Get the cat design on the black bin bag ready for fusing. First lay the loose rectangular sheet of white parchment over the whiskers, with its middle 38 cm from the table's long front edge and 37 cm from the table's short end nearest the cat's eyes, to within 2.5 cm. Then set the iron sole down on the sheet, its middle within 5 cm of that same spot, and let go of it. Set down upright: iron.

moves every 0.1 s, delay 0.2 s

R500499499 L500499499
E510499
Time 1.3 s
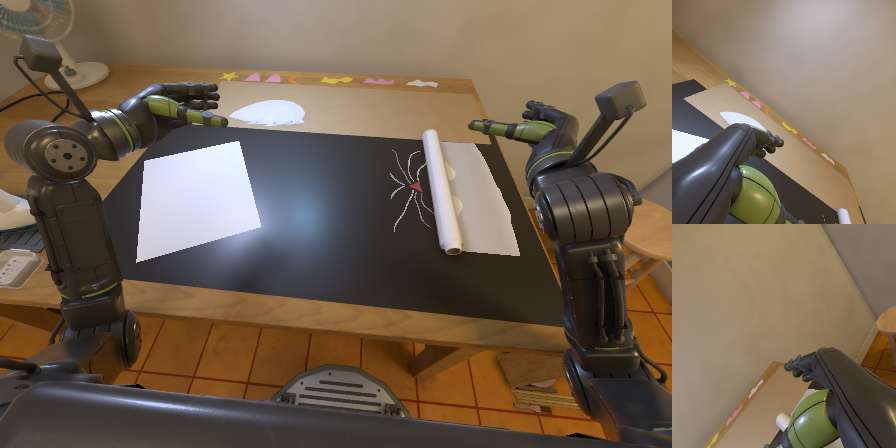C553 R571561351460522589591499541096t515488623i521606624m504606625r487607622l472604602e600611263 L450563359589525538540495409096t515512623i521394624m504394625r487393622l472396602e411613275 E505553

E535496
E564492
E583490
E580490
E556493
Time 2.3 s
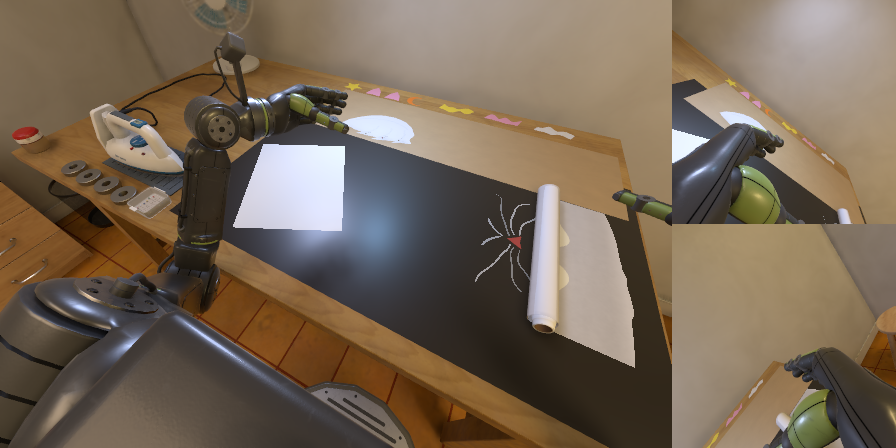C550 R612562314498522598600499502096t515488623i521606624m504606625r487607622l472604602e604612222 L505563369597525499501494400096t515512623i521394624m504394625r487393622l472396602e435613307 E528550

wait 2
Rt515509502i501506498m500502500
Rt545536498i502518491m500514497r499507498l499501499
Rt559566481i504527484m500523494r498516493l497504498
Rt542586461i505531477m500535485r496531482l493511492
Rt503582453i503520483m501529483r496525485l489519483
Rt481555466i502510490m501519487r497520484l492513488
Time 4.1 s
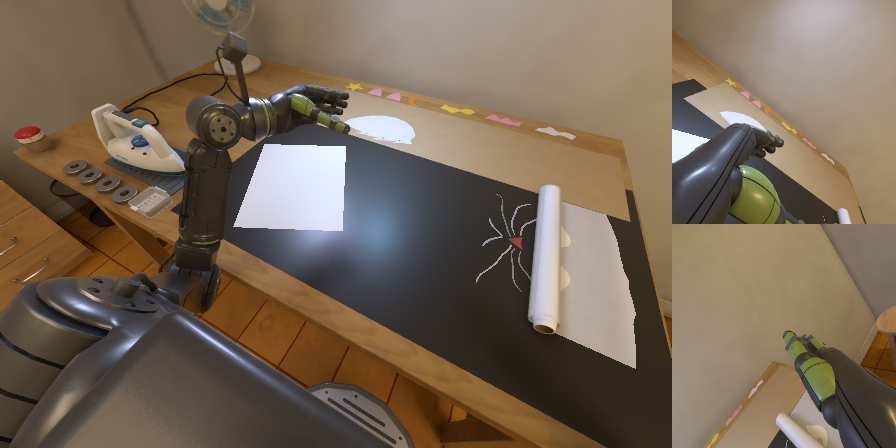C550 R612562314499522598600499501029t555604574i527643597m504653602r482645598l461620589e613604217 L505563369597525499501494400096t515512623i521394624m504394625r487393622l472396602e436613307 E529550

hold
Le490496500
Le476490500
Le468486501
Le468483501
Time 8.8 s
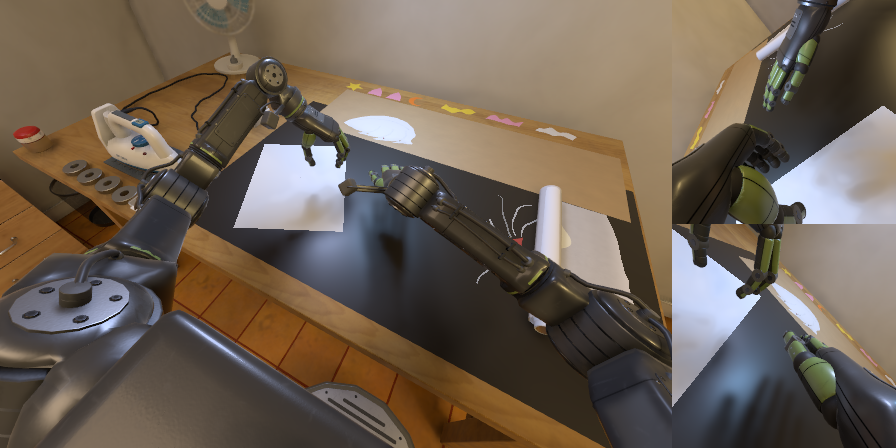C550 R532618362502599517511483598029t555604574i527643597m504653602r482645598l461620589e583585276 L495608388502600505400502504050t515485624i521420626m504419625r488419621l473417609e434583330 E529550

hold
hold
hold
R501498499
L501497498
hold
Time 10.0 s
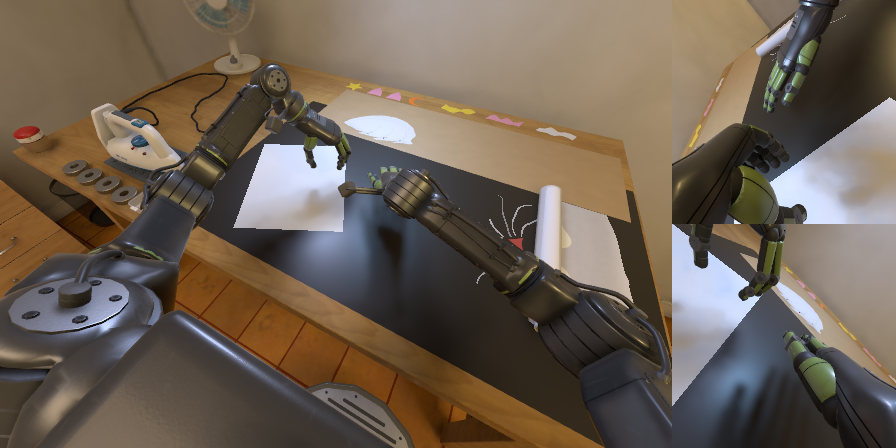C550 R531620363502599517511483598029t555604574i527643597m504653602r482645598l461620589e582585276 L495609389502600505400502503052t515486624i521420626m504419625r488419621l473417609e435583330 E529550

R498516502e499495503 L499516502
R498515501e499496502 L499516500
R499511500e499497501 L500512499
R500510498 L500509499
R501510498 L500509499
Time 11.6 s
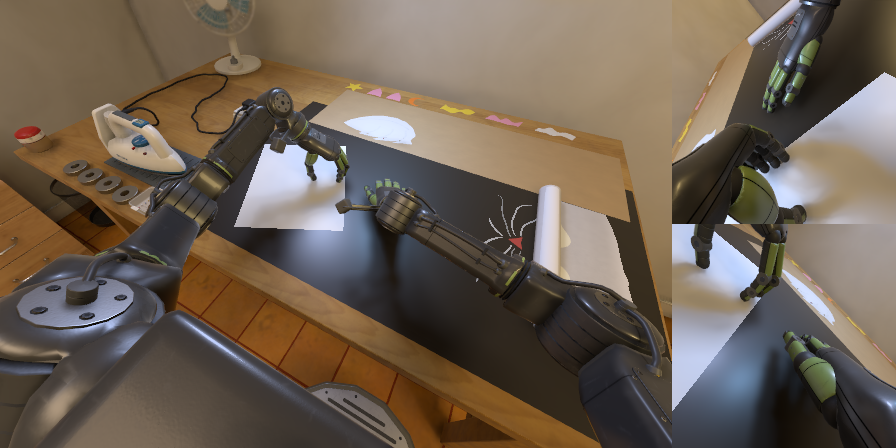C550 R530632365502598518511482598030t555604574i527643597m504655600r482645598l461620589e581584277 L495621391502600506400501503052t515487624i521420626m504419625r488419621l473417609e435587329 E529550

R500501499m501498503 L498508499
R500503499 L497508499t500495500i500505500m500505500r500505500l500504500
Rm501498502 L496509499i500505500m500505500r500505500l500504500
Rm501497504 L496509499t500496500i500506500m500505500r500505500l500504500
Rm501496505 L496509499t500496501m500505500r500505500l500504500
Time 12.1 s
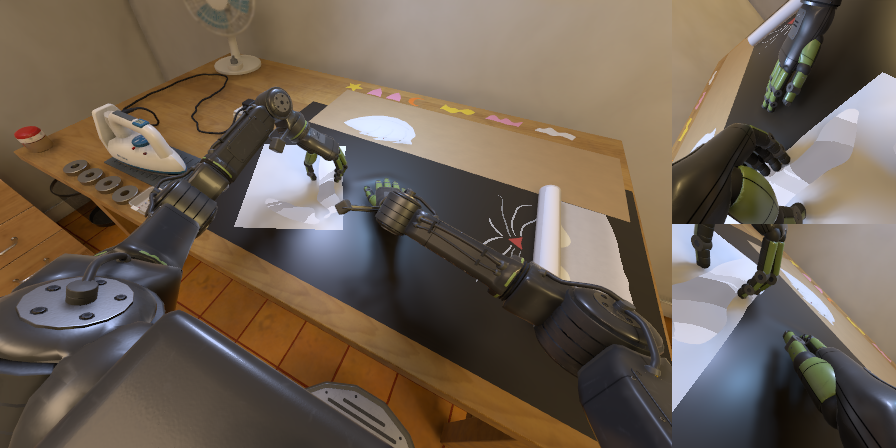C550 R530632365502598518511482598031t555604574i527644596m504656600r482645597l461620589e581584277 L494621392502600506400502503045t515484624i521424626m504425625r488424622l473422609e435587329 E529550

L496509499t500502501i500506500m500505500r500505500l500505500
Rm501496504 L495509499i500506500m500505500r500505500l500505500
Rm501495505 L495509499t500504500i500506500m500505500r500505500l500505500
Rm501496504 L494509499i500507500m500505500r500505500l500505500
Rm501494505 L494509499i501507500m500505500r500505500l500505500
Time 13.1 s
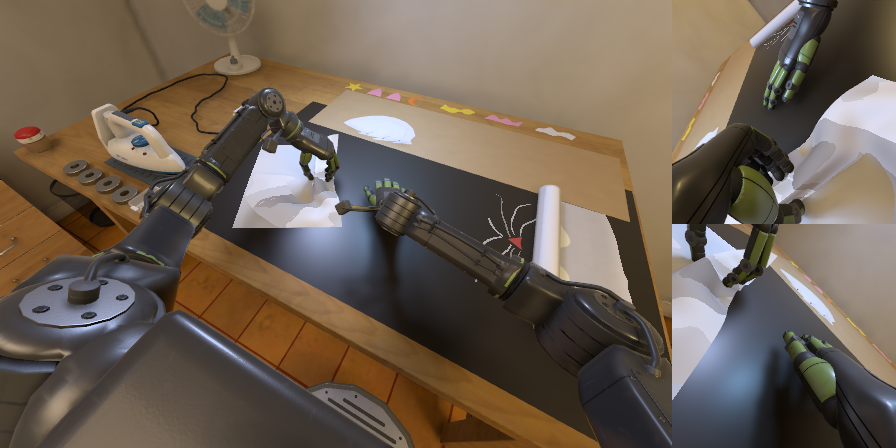C550 R530632365502598518511481598030t555604574i527643597m505655600r482645597l461620589e580585277 L491621392504600506400504503028t515480624i521436626m504439626r488440622l472437609e433587328 E529550

L494509498t500495500i500503499m500502499r500502500l500503500
Rm500494506 L493509498t502481496i500511497m500506497
Rm499493507 L493509499t503468490i499518494m500509495r500501500l500501500
Rm499493508 Lt504467488i499517493m500511495
R501502499m500493509 Lt504473490i499518494m500508498r500503500l500503500
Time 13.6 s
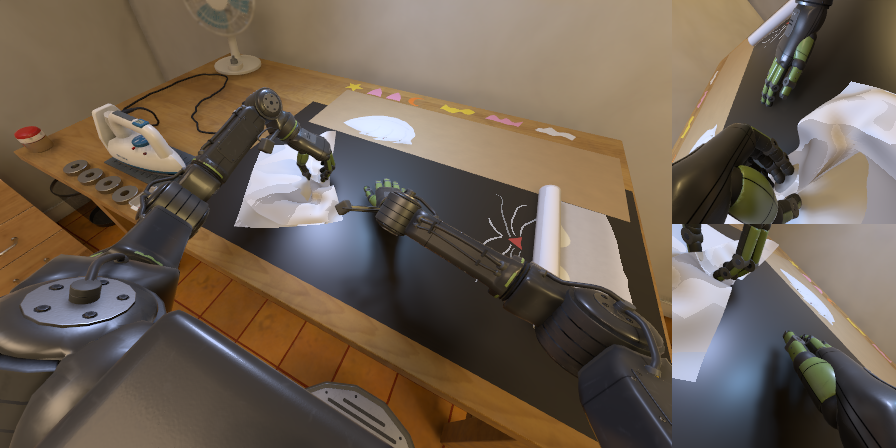C550 R530632365502598518511481598030t555604574i527643597m505655600r482645597l461620589e581585277 L489622392503600506400503503016t515472622i521440624m504443624r488444622l472442609e432587328 E529550

Rm500494507 L498508498i500517494m501508498r500504500l501503500
Rm500492508 Lt503479491i500513496m501510498r500504500l501504500
Rm500492508 Lt503477490i499515494m501510497r500505500l500505500
Li498515494m500511496r500505500l500505500
Rm500492509 L498507498t503475488i498516493m500512495
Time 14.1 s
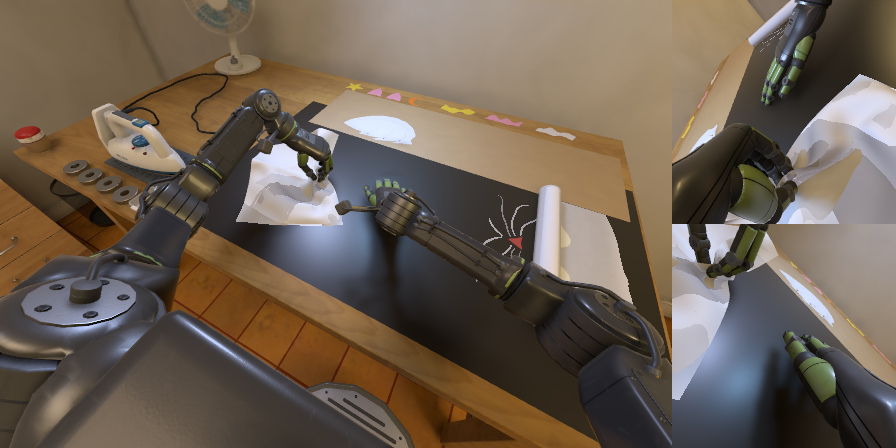C550 R530632365502598519511481598030t555604574i527643597m504654601r482645597l461620589e581585277 L489622392503600506400503503000t517461621i522448623m505448624r488449622l473447610e432587328 E529550

Li497516493m500512495
Lt503473488i498517493
Lt504473487m502511495
Lt503471486i497518492m503511495
L499508499i498519492m503512495
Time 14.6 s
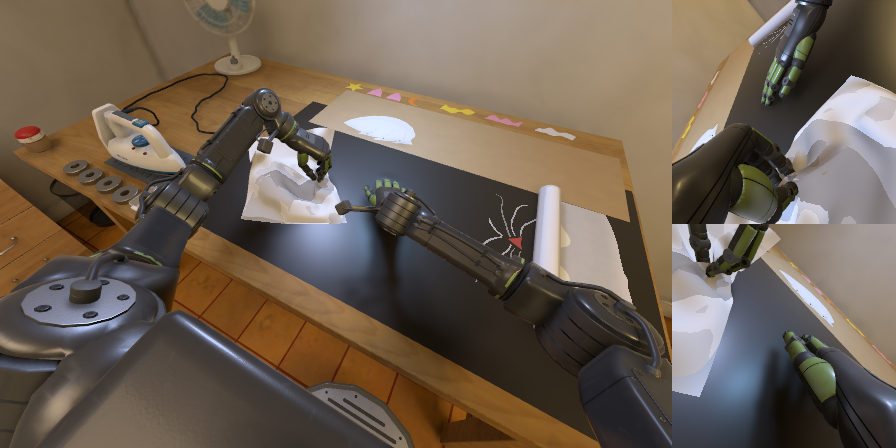C550 R530632365502598519511481598030t555604574i527643597m504654602r482645597l461620589e581585277 L489622392503600506400503503000t516462622i522449624m502451625r488453622l472451609e432587328 E529550

hold
Lt503470485
Li498519491
hold
Rm500491509
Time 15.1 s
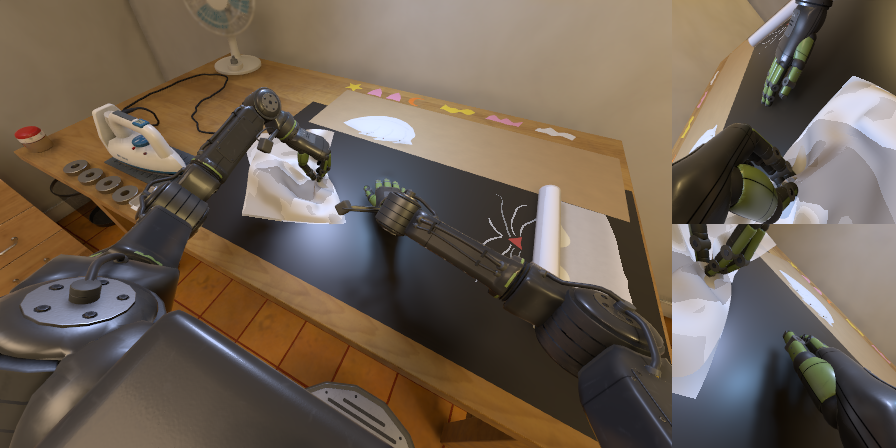C550 R530632365502598519511481598030t555604574i527643597m504654602r482645597l461620589e581585277 L489621392503600505400503503000t516463622i521450625m506453626r488453622l472451609e432587328 E529550

Lt503469485
L499507499
L499503499
L499500499
L499497499i498520490
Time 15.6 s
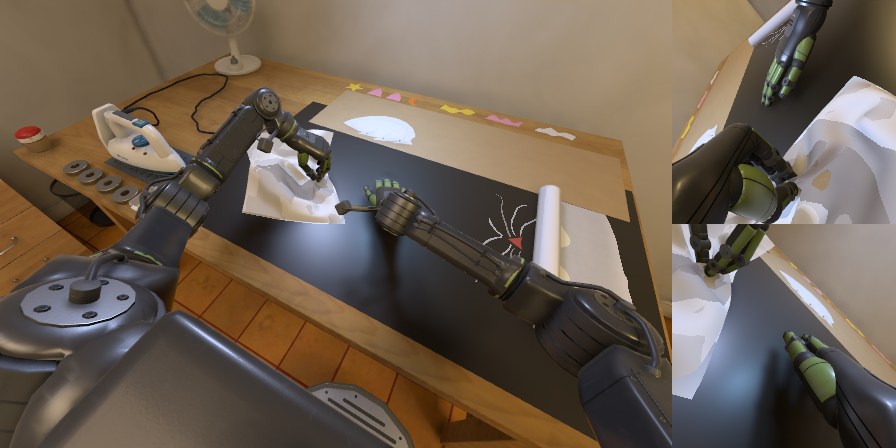C550 R530632365502598519511481598030t555604574i527643597m504653602r482645597l461620589e581585277 L489621392503600505400503503000t516462623i521450625m506453626r488453622l472451609e432587328 E529550

R502500498 L499492498
R501495498 L500485498t503469484
R501486498e503488504 L500479499
R501475498m500494506e505481506 L501473499
R501468499m501500500e505479506 L500470498
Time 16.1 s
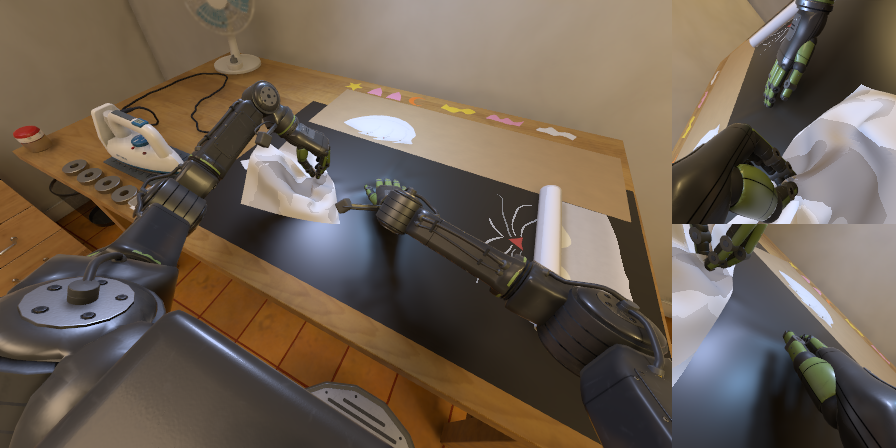C550 R530630365502598518511481598028t555604574i527643597m504650606r482645597l461620589e581584277 L488617391502600505400502503000t516462623i521450625m506453626r488453622l472451609e431586328 E529550

R500467499m500506494 L500469498
R501475499m500507493 L500475498
R500487499m500505494 L501486498
Rm500503497 Lt504469485
R500499499
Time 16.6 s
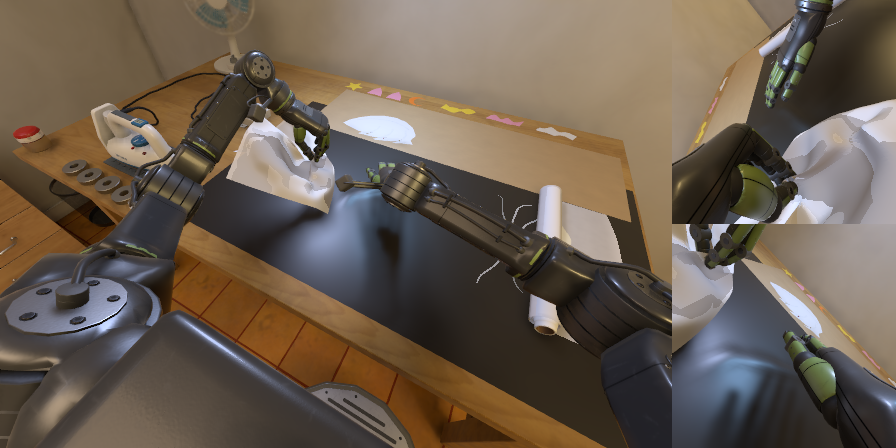C550 R531617365502599517511483598029t555604574i527643597m505652604r482645597l461620589e584575279 L488604391502600505400502503000t516461622i521450625m506453626r488453622l472451609e431581330 E529550

L500499499
Li498521490
hold
Lm499511493
hold
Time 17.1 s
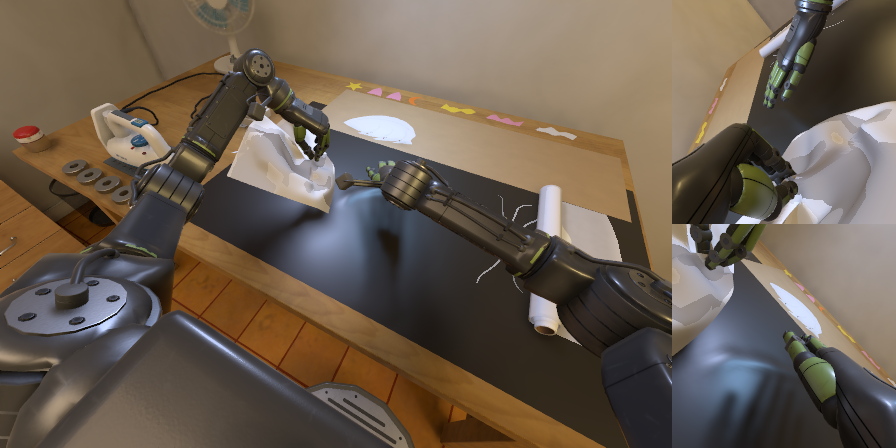C550 R530616365502599517511483598030t555604574i527643597m505654602r482645597l461620589e584575279 L488604391502600505400502503000t516461623i521449626m506452626r488453622l472451609e432580330 E529550

hold
Lt504469484
hold
hold
hold
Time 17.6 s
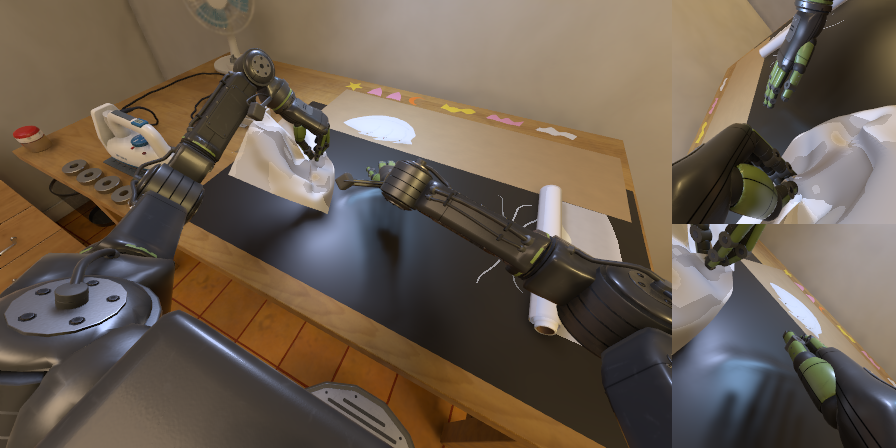C550 R530616365502599517511483598030t555604574i527643597m505654602r482645597l461620589e584575279 L488604391502600505400502503000t516461623i521449626m505453626r488453622l472451609e432580330 E529550

hold
R509493493 L508497496501502500500
R519487486 L516495492501504500500
R531480480 L525493488502505500500
R538476475e538488481 L531492485502507500500
R541473473 L534491484502508499500
R541473472 L534490484502508499500
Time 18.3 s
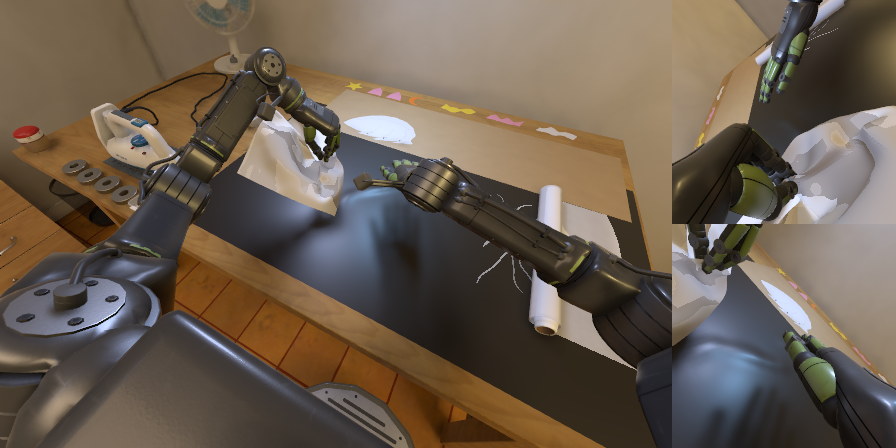C550 R542609357502598517511483598030t555604574i527643597m505654602r482645597l461620589e596572273 L498602387503600507401502511000t516461623i521449626m505453626r488453622l472451609e436581331 E529550

R540473473 L534491484503508499500
R540474473 L534492484503508499500
R541475472e532486467 L536492483502507499500
R542476472e530485465 L537493482502507500500
R543478472500500500500e527487463 L539495482502506500500t504469484
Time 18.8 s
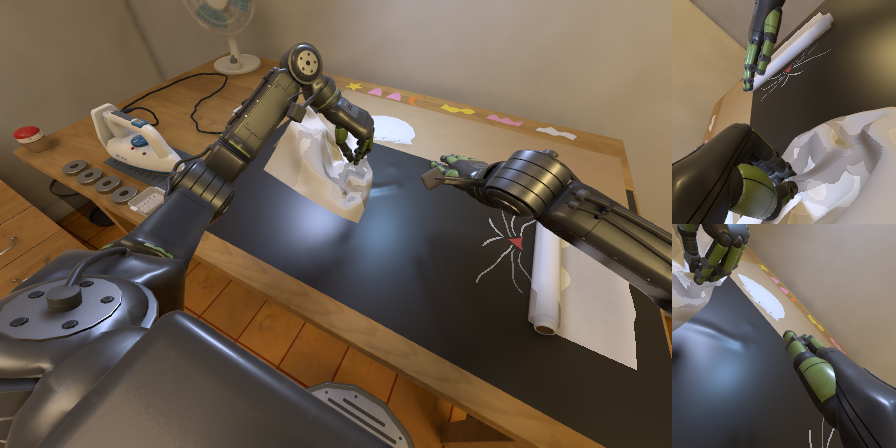C550 R564596343502598517511482598030t555604574i527643597m505654602r482645597l461620589e615566258 L517598379506599511403503526000t516461623i521450626m505453626r488453622l472451609e446581334 E529550

R543480471500501500500 L541496482502505499500
R543482471501503500500 L543497481502505499500
R543484471501506500500 L544498480501505499500
R543487470501507499500 L544498480501505499500
R544489470501507499500 L544499480502504500500
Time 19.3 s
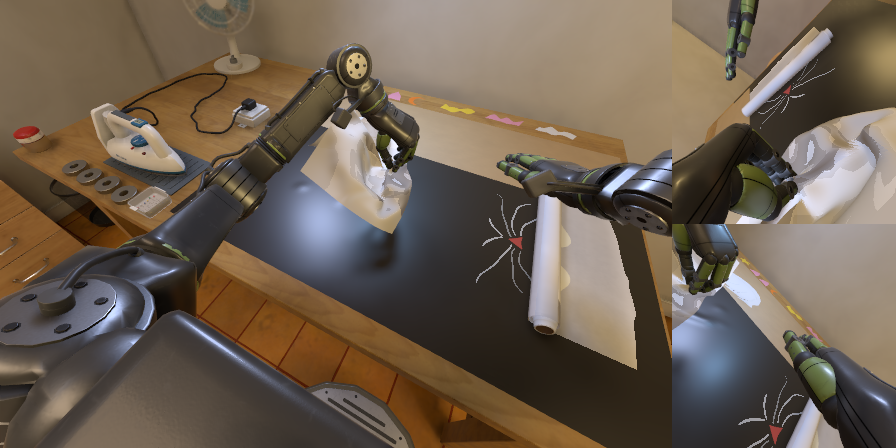C550 R585586330502598519514481597030t555604574i527643597m505654602r482645597l461620589e626561241 L536596371507599513406502535000t516461623i521450626m505453626r488453622l472451609e458581335 E529550

R544490470502507499500e510492454 L544499480502504500500
R544490470502507499500 L544499480501505499500
R544491469502507499500 L544499480501505499500
R544492470501507500500 L543499480502504499500
R544490470501507499500 L543499480502505499500
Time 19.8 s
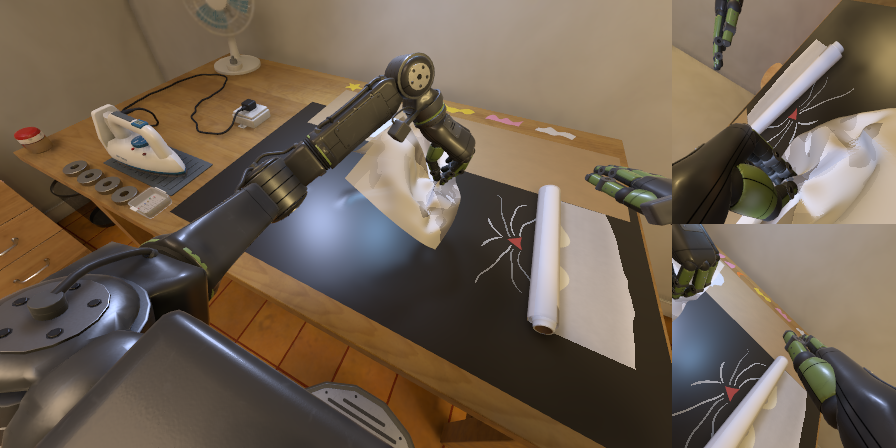C550 R609581314507597522526478594030t555604574i527643597m505654602r482645597l461620589e632558217 L561596361509599514410502543000t516461623i521450626m505453626r488453622l472451609e475579333 E529550

R544490470502507499500 L543499481502505499500
R544490470502508499500 L541500482501504499500
R543491470502508499500 L537502483501504499500e530482488
R543490470502507499500 L529507486502504499500e522483492
R540491472501506500500 L521511490e516490493
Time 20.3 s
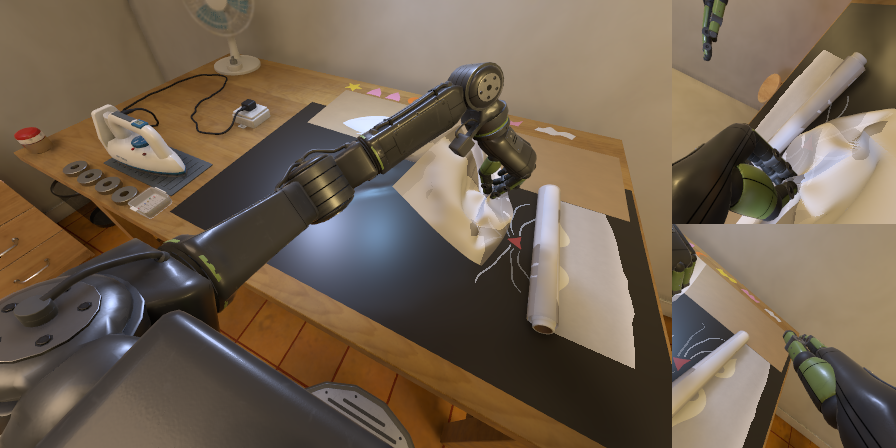C550 R636576297511596524540474588030t555604574i527643597m505654602r482645597l461620589e630554190 L586597350511598516414501551000t516461623i521450626m505453626r488453622l472451609e497570327 E529550

R524494483501504500500 L514516494e511496494
R508497495 L510519496e508499495
L506521497e505501497
R498499500 L504522497e504503497
L503522497e504503497
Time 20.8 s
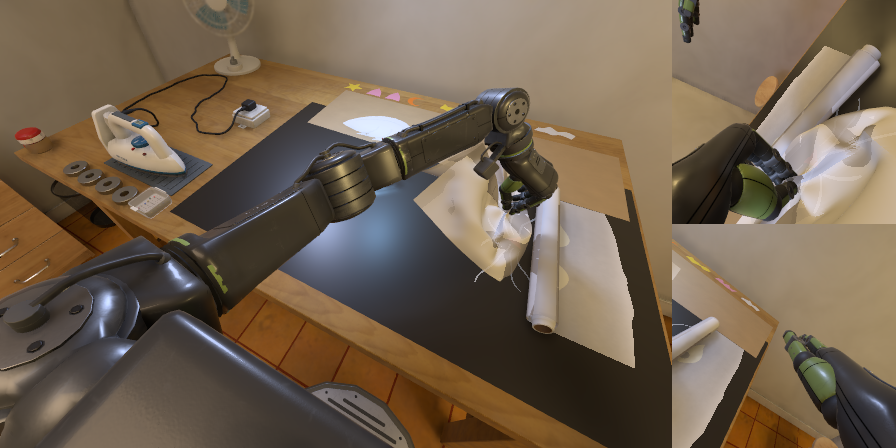C550 R647574290512596525545472585030t555604574i527643597m505654602r482645597l461620589e627552183 L594605348511598517415501552000t516461623i521450626m505453626r488453622l472451609e502567324 E529550

L502521497e505504496
L501513498e504502497
hold
hold
hold
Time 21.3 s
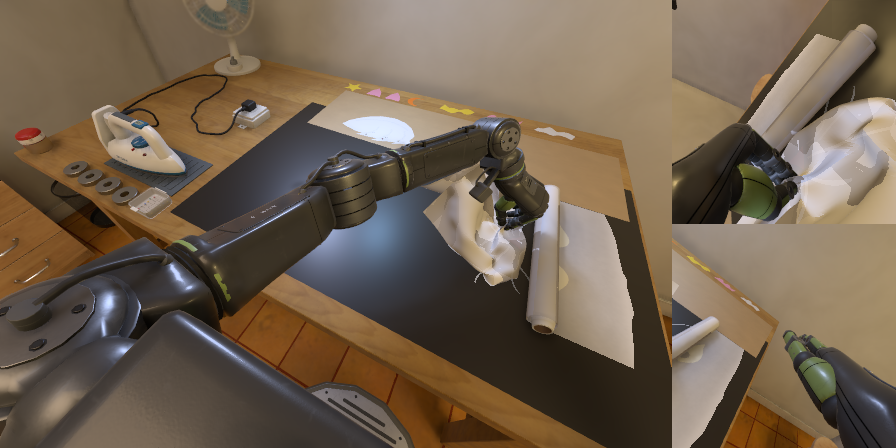C550 R647575290513596525545472585030t555604574i527643597m505654602r482645597l461620589e627552183 L596616346512598517415501553000t516461623i521450626m505453626r488453622l472451609e503569323 E529550

L498498500
hold
R498498500 L498498500
R497498500 L497498500
R497498500
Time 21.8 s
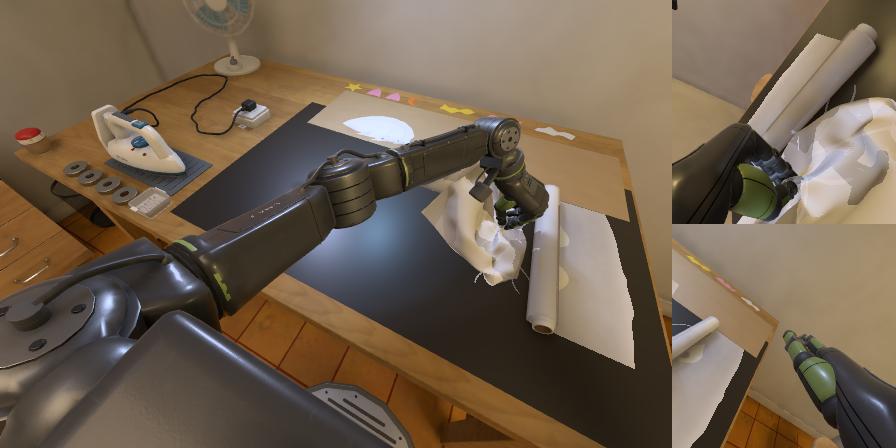C550 R647574290513596525545472585030t555604574i527643597m505654602r482645597l461620589e627552183 L596615347512598517415501552000t516461623i521450626m505453626r488453622l472451609e503569323 E529550

hold
hold
L497496497498501499500
L495492493497501497500
L492488490496500495500e482503513
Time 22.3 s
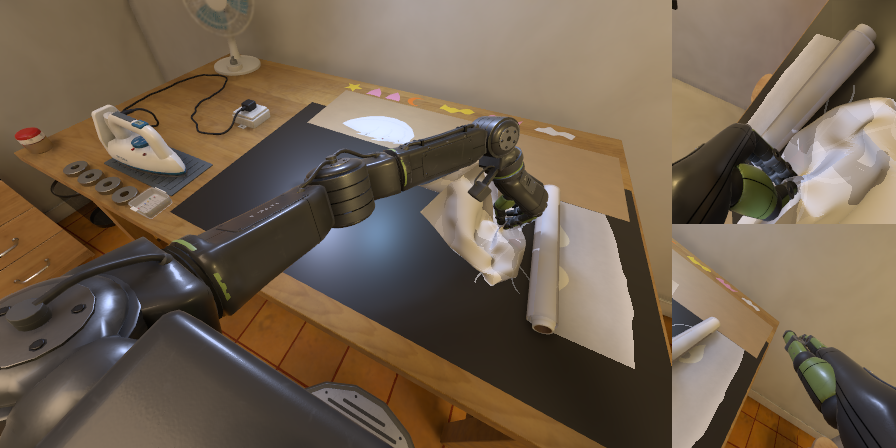C550 R647574290513596525545472585030t555604574i527643597m505654602r482645597l461620589e627552183 L596615347512598517415501553000t516461623i521450626m505453626r488453622l472451609e503570323 E529550

L490486488494500494500e479503514
L489484486493501494500
L489484485493501494500
L490484486493500494500
L491485488494500494500
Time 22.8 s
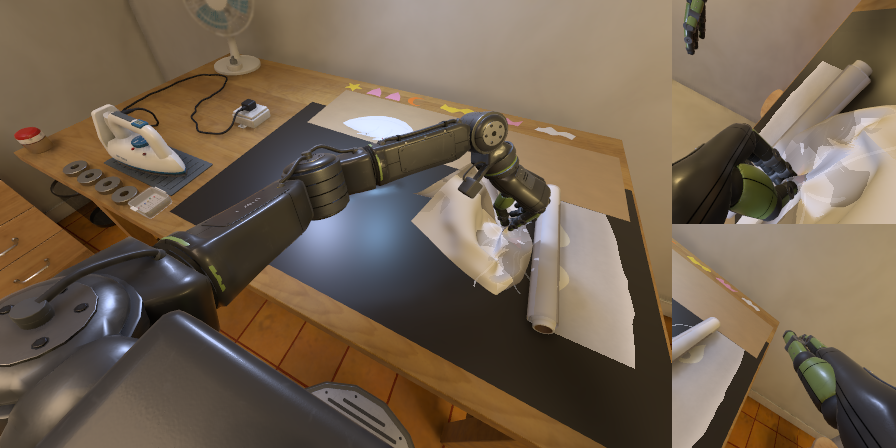C550 R647574290513596525545472585030t555604574i527643597m505654602r482645597l461620589e628552183 L592608340521597508416514553000t516461623i521450626m505453626r488453622l472451609e494572329 E529550

L493490492
L496496497498501499500
hold
hold
hold
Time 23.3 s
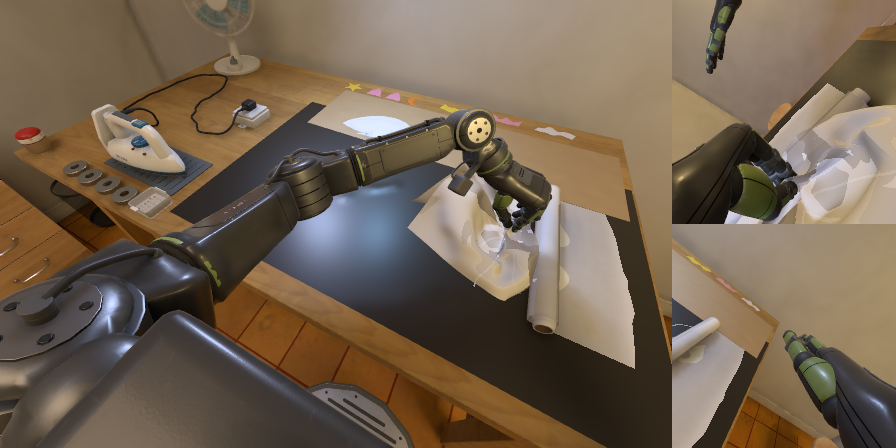C550 R647574290513596525545472585030t555604574i527643597m505654602r482645597l461620589e628552183 L590604336528596500418523552000t516461623i521450626m505453626r488453622l472451609e487575331 E529550

L499499499
L500499499
L500500499
hold
hold
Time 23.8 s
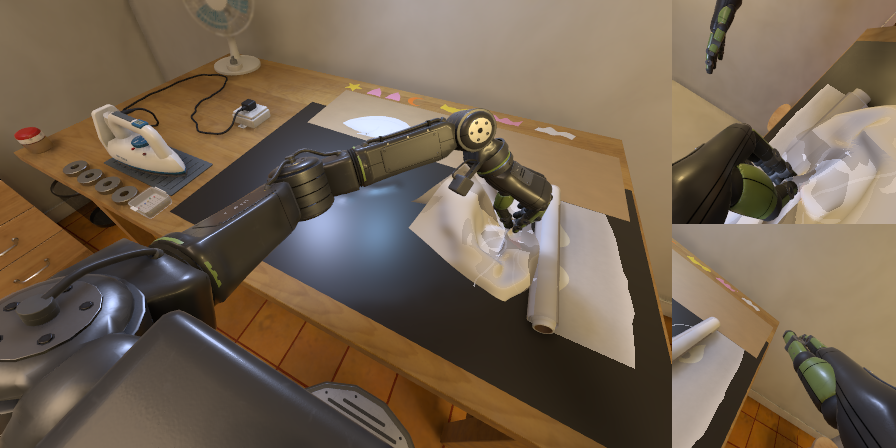C550 R647574290513596525545472585030t555604574i527643597m505654602r482645597l461620589e628552183 L590604336527596500418523552000t516461623i521450626m505453626r488453622l472451609e487575331 E529550

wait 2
L500502502
L501506505
L502511508
L502514510
L503516511
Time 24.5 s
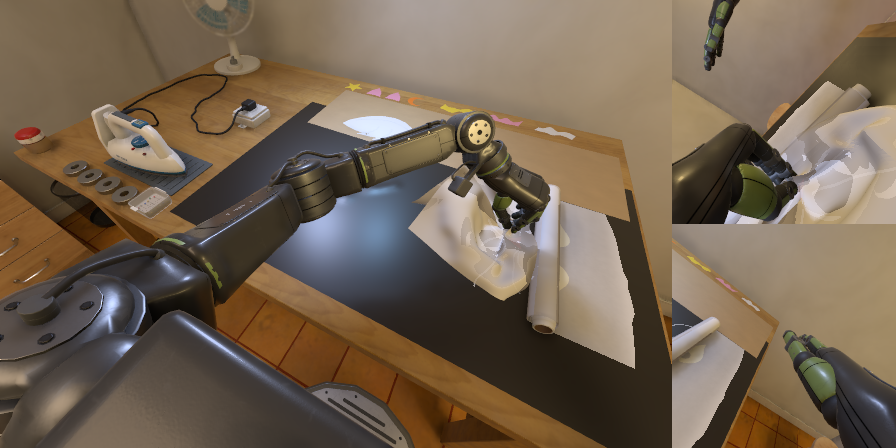C550 R647574290513596525545472585030t555604574i527643597m505654602r482645597l461620589e628552183 L591606337527596500418523552000t516461623i521450626m505453626r488453622l472451609e488575330 E529550

L503516512
L503516512501499500500
L503515512
L503513510
L502511507
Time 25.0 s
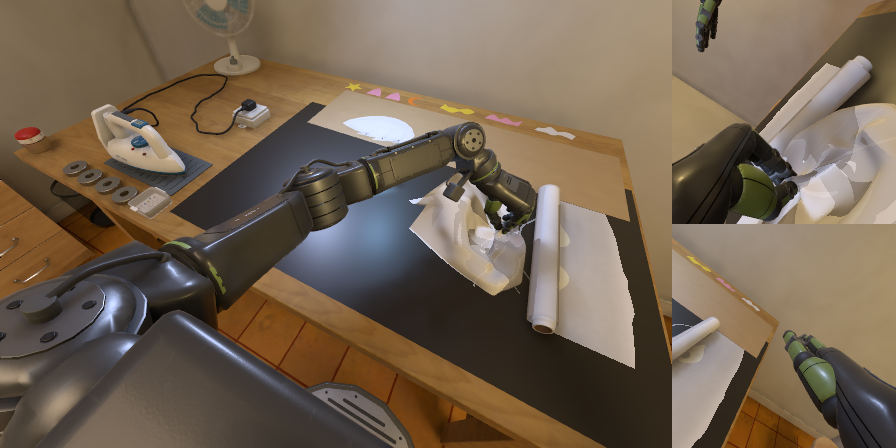C550 R647574290513596525545472585030t555604574i527643597m505654602r482645597l461620589e628552183 L593615344527596501417523551000t516461623i521450626m505453626r488453622l472451609e493577327 E529550

L501510505
L499509504
Le503497500
L498503501500500500500
hold
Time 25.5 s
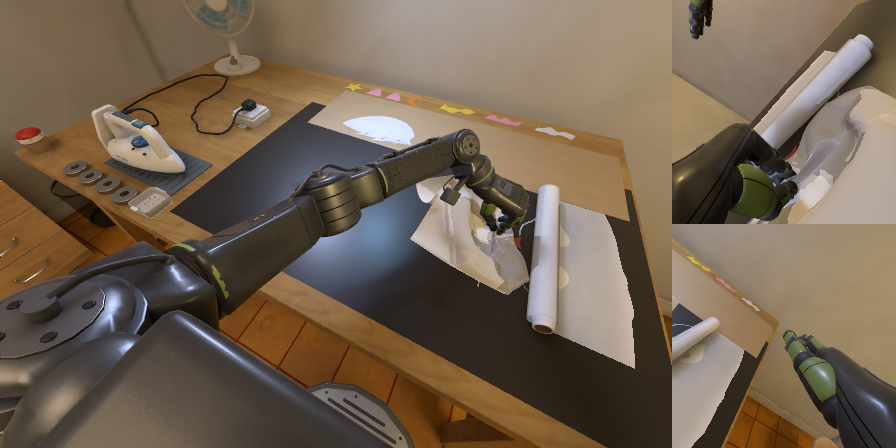C550 R647574290513596525545472585030t555604574i527643597m505654602r482645597l461620589e628552183 L594620347527596501418523552000t516461623i521449626m505452626r488453622l472451609e498576325 E529550

hold
hold
hold
Li498522489
hold
hold
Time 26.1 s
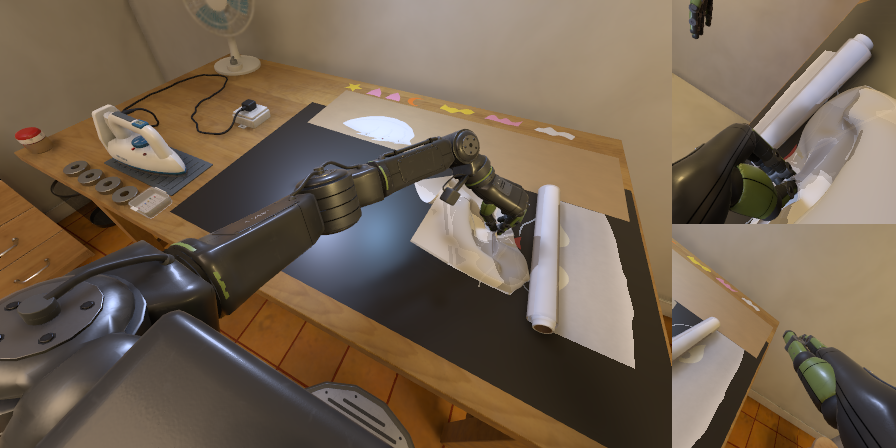C550 R647574290513596525545472585030t555604574i527643597m505654602r482645597l461620589e628552183 L594621347527596500418523552000t516460623i521449626m505452626r488453622l472451609e498576325 E529550

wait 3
L499501500
L501500499t503476489i499516493m500506496r499496501l499496501
L501500498t501497497i500496499m499490499r499484501l498488501
L501500497t500517501i501481500m499476500r499474500l498477501e503496502
L502499497t500524502i502479500m499474500r500476499l500478500e502494501
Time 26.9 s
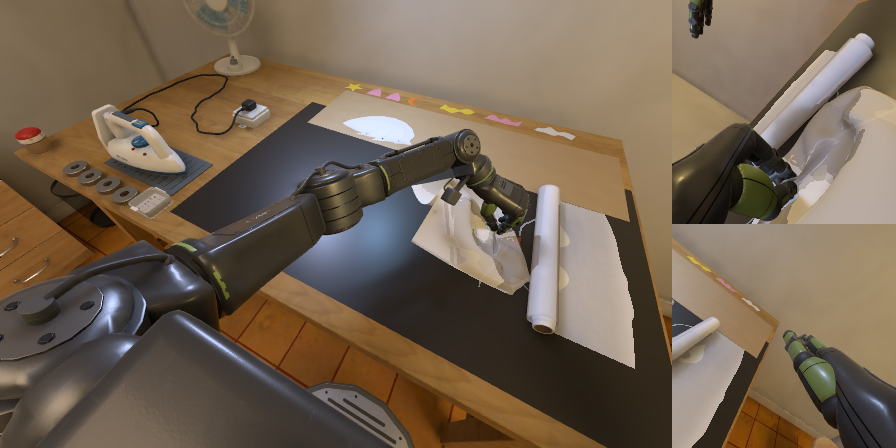C550 R647574290513596525545472585030t555604574i527643597m505654602r482645597l461620589e628552183 L595621347527596501417523551000t515460622i519448626m505450625r487448623l471447610e499575324 E529550

L501497498t499527502i501482499e503495501
L500499498t500522501i501489499r501493499l502493499e503497500
L500501499t500517501i500495500m500497500l501495499e503498498
L501501499t501514501e504498498
L500501499e503498499
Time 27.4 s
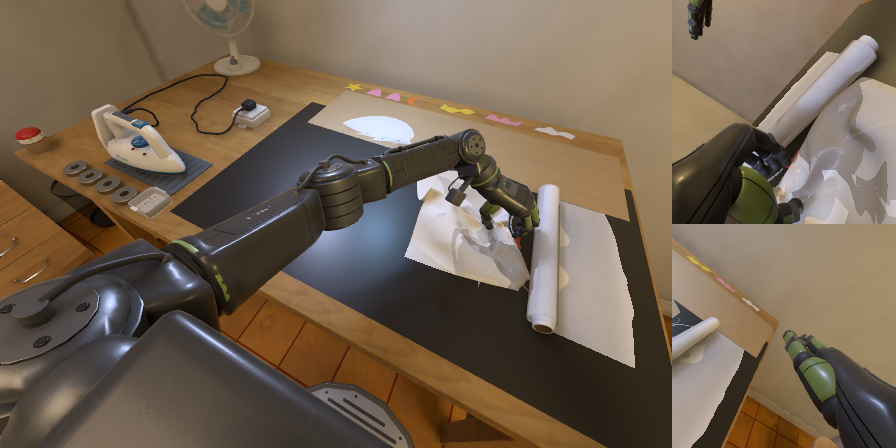C550 R647574290513596525545472585030t555604574i527643597m505654602r482645597l461620589e628552183 L596620346528596501418523552042t515481623i521425625m504424625r487424621l472424610e499573325 E529550

L500502499e503498499
L500502499e502499498
L500502498t501506500e503499499
L500502498t501504501e503499499
L501502498t501502501e504498498
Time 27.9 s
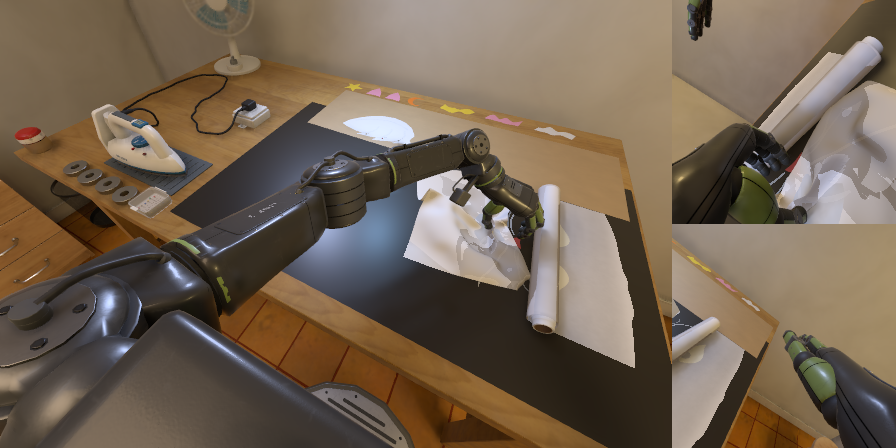C550 R647574290513596525545472585030t555604574i527643597m505654602r482645597l461620589e628552183 L598619345527596501417523552050t515488624i521424626m504424625r488423621l472421610e501571325 E529550

L501502498t501500501e504498498
Lt501497501
R499499500 Lt501495500
Lt500493500
Lt500493500
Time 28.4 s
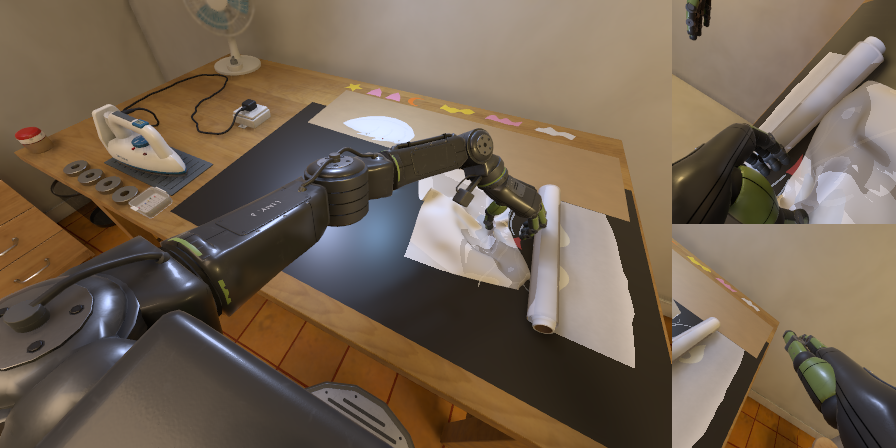C550 R647574290513596525545472585030t555604574i527643597m505654602r482645597l461620589e628552183 L599619345527596501417522552052t515491625i521424626m504424625r488423621l472421610e502569324 E529550

Lt501493500
Lt501494500
Lt501494500
Lt501496499
Lt501497499
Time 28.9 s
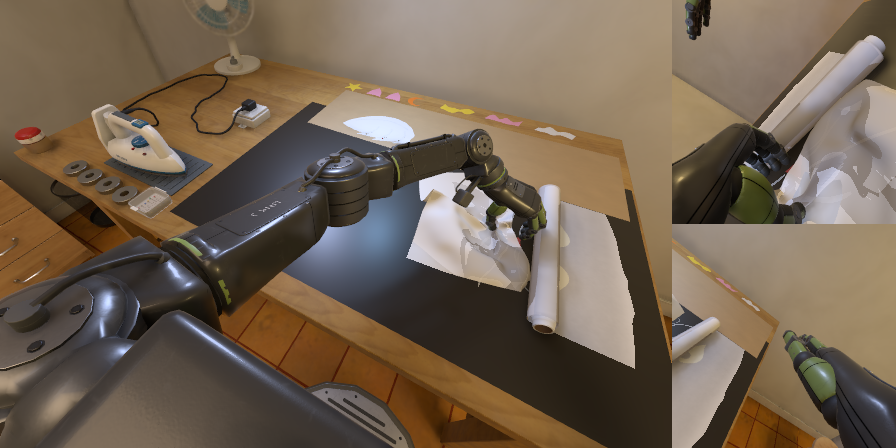C550 R647574290513596525545472585030t555604574i527643597m505654602r482645597l461620589e628552183 L598619345527596501417522552045t515483625i521424626m504424625r488423621l472421610e502569324 E529550

hold
hold
Lt501500500
Lt501501501
hold
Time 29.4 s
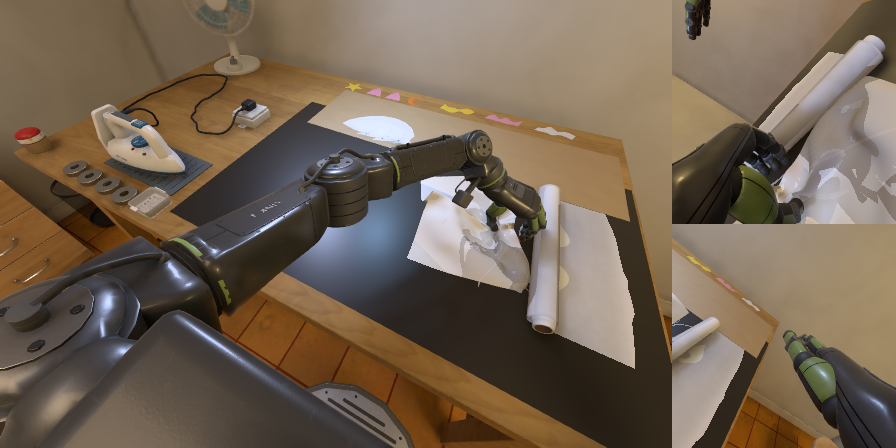C550 R647574290513596525545472585030t555604574i527643597m505654602r482645597l461620589e628552183 L598620345527596501417523552041t515480624i521424626m504424625r488423621l472421610e502570324 E529550

Lt502502501
hold
Lt502503500
L498496499
L498488499t502504500
L498476499t500502500e494486507
L498465497t499500500e494481509
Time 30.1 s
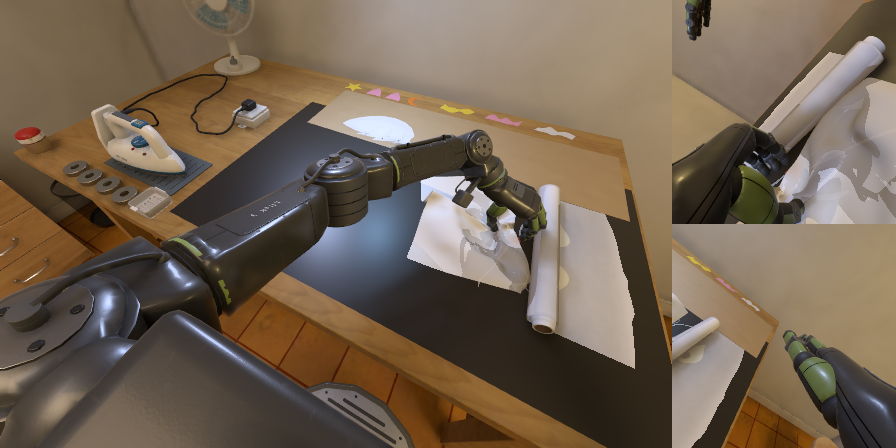C550 R647574290513596525545472585030t555604574i527643597m505654602r482645597l461620589e627552183 L598619344527596501417523552043t516482624i521424626m504424625r488423621l472421610e501569325 E529550

L497459498
L495459498
L490463501t499500500i500499500
L484468504500498500500
L474473508499495500500t500502500i500498500m500498500r500498500l501498500
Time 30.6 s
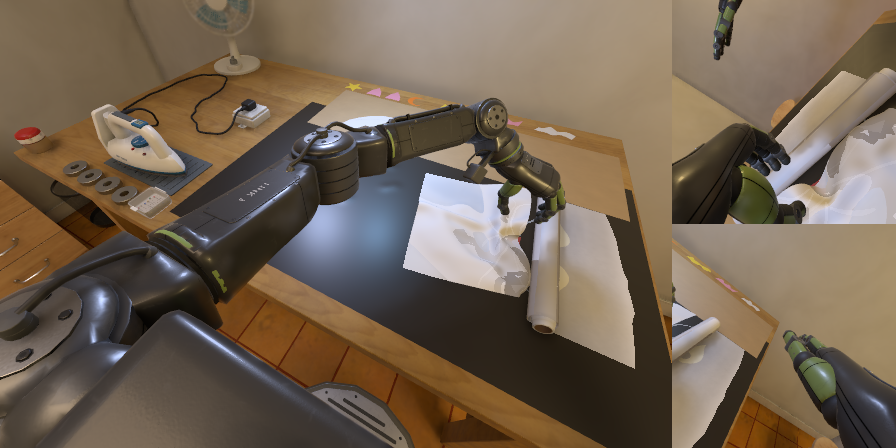C550 R647574290513596525545472585030t555604574i527643597m505654602r482645597l461620589e628552183 L598602344527596501417523551044t516483624i521424626m504424625r488423621l472421610e497561329 E529550

L464479512499492500500t500502500e458488520
L456485515500490500500t500503500i500497500m500497500r500497500l500497500
L452488516500489499500i500498500
L451489517500489499500t500503500i500497500m500497500r500497500l500497500
L450490518499489500500e449492507
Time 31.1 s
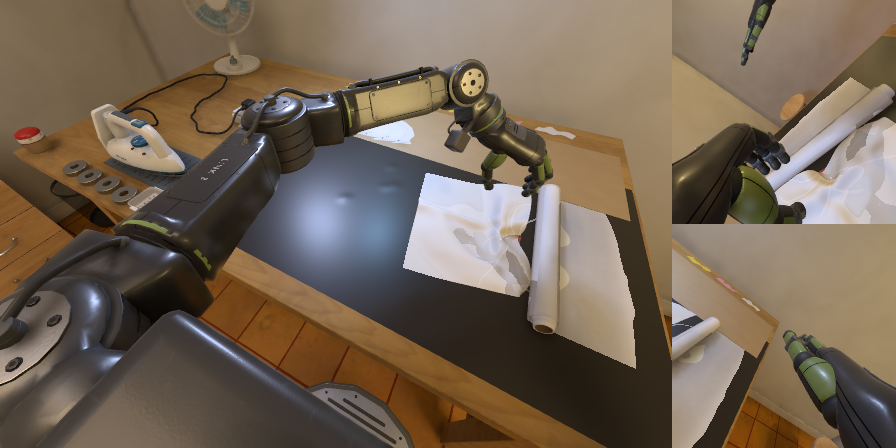C550 R647574290513596525545472585030t555604574i527643597m505654602r482645597l461620589e628552183 L583589349527596504412523542048t515484624i521422626m504422626r488421621l473419610e478554338 E529550

L450490518499489501500t500503500i500497500m500497500r500497500l500497500e452491503
L450490518500489501500e452490499
L450490518500490500500t500503500i500497500m500497500r500497500l500498500e453493496
L450489518500490500500e454496493
L450490518500489500500t500503500i500497500m500497500r500497500l500498500e458494491
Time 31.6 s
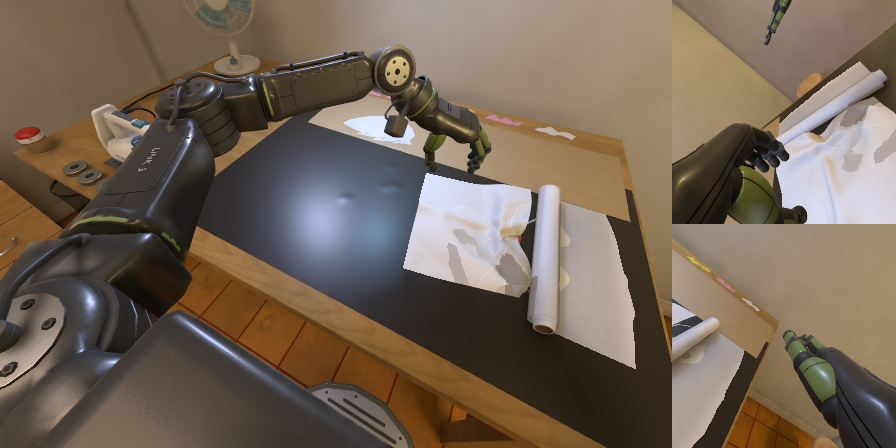C550 R647574290513596525545472585030t555604574i527643597m505654602r482645597l461620589e628552183 L556584359526596510405523522056t515488624i521418626m504418626r488417621l472415610e450550341 E529550

L450490519500489500500l500498500
L461492514499492500500
L481495506
L496499501500499501500
hold
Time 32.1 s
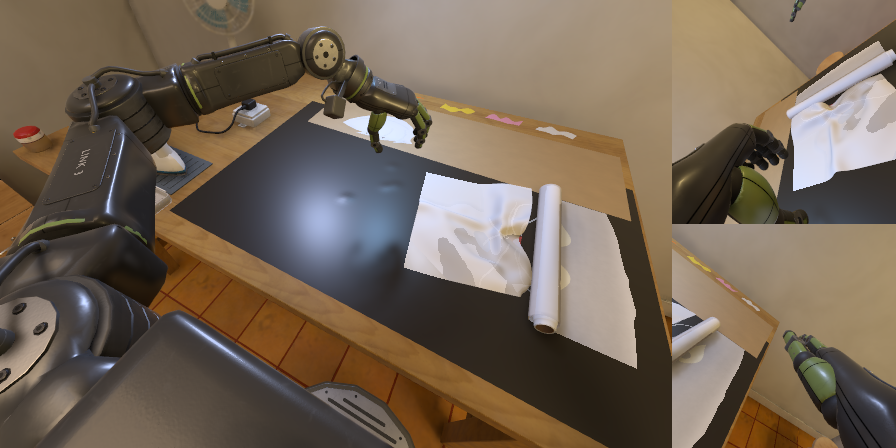C550 R647573290513596525545472585030t555604574i527643597m505654602r482645597l461620589e628552183 L532579368524596514403524504062t515491624i521415626m504414625r488414621l472412609e428548335 E529550

hold
R491502499499496500500 L504502500
R482505499499492500500 L509506500501500501500
R473509499499487499500 L516510501501500502500
R467512499499484499500 L521512502502500503500
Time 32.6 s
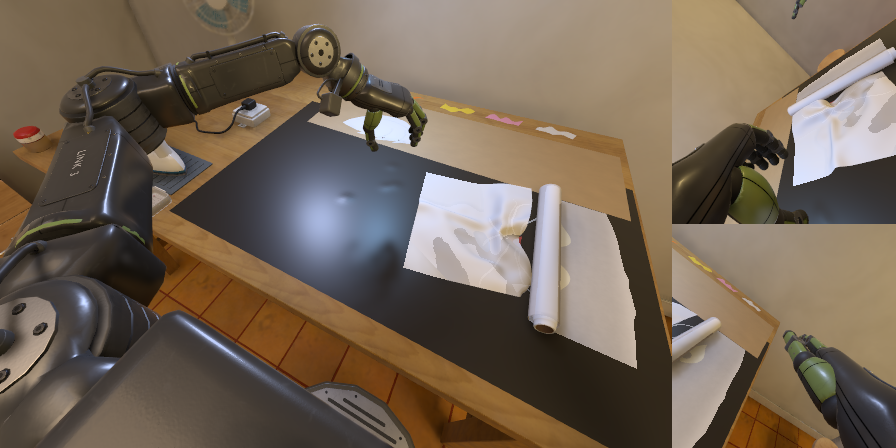C550 R645574290512596524542473587030t555604574i527643597m505654602r482645597l461620589e628552182 L532580369523596514403523503062t515491624i521414626m504414625r488414621l472412610e429548336 E529550

R463513500499482500500 L523513501502500503500
R463514500499482500500 L523513501502500503500
R463513499499482500500 L522513502502500503500
R462513499498482500500 L522513502502500503500
R462513500498482500500 L522513502502500503500e527499504
